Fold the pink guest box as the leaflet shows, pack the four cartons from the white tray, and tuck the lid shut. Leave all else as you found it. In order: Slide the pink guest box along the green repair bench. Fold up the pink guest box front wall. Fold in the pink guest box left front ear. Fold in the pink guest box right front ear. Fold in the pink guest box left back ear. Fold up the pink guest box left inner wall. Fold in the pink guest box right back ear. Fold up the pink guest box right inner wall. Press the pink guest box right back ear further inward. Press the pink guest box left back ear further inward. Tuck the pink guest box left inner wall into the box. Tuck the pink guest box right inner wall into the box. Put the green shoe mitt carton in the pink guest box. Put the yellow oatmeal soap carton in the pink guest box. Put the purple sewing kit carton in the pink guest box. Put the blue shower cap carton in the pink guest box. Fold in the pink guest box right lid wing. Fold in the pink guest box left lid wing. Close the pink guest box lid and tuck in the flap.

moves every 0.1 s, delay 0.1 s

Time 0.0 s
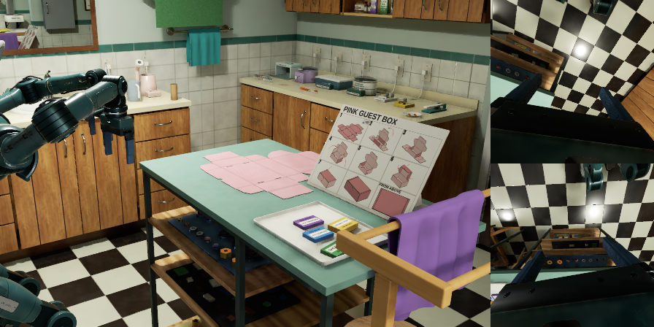C519 R410629623499600500430500571110e391582550 L372637713501600500430500571110e302599736

hold
R500498500 L500498500
R500493500e500493500 L500493500e500493500
R500487500e500486500 L500486500e500486500
R500481500e500481500 L500481500e500481500
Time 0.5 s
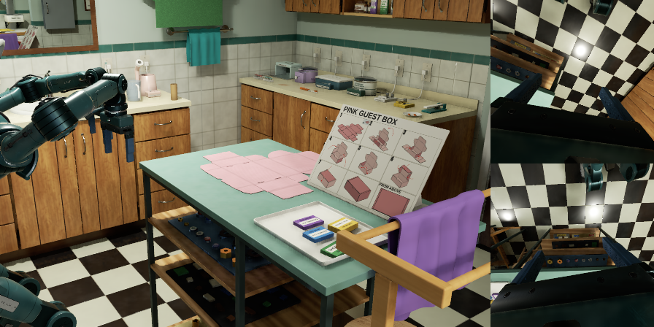C519 R410627623499600500430500571110e391581550 L372634713501600500430500571110e302598736

R500476500e499478501 L500476500e500478499
R500475500e499478501 L500476500e500478499
R500479500e500480500 L500479500e500480500
R500481500e500480500 L500481500e500480500
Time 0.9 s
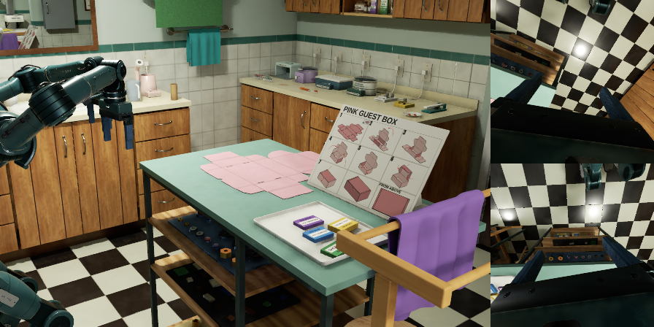C519 R410616623500600500430500571110e391569550 L372624713501600500430500571110e302587735

R500480500e500480500 L500480500e500480500
R500480500e500480500 L500480500e500481500
R500479500e500480500 L500479500e500480500
R500482500e500481500 L500481500e500481500
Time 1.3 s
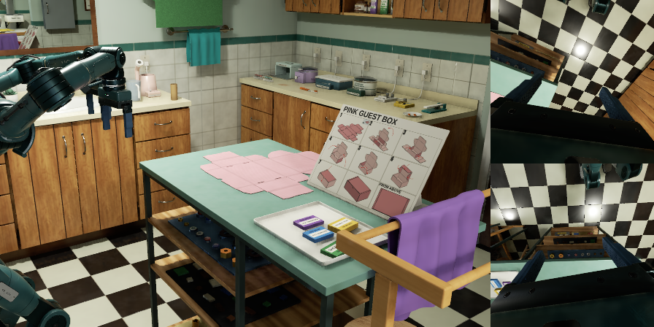C519 R410608623500600500430500571110e391563550 L372616713501600500430500571110e302580735

R500482500e500481500 L500482500e500481500
R500481500e500481500 L500481500e500481500
R500481500e500481500 L500482500e500481500
R500482500e500481500 L500482500e500481500
